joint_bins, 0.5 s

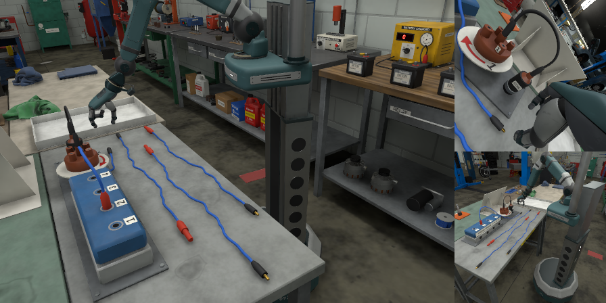R joints 0 47 107 -12 -19, 642 3 948, 5 -19 -98, 97 26 0, 32, tips 16 14 124, 15 80 125, 7 44 74. Torso joints 767. Base. Camera 415 1296 1414, -17 -88 -45, -98 21 -5

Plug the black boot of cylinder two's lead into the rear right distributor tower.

130 151 115 119 130 86 128 128 128 128 128 128 128 128 128 128 128 128 128
